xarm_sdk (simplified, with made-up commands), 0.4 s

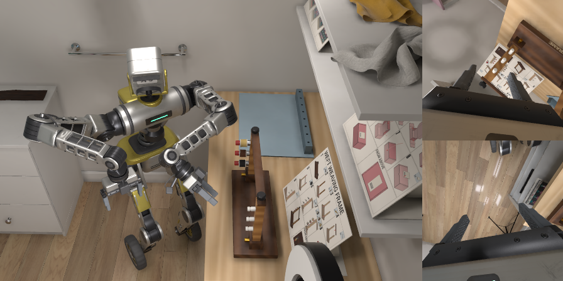R 376 -275 272, 0 0 -100, 0 100 0, 110. L 553 -13 299, 69 43 -58, -72 48 -50, 70. Base. Camera 1340 -509 1437, -62 38 -68, 53 85 0
right.set_servo_cartesian([375.7, -275.4, 272.3, -180.0, 0.1, 179.9])
right.set_gripper_position(850)
left.set_servo_cartesian([553.1, -12.9, 298.8, -139.3, 40.2, -94.7])
left.set_gripper_position(541)
base.move(0.0, 0.0, 0.0)

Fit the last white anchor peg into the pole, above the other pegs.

finish()
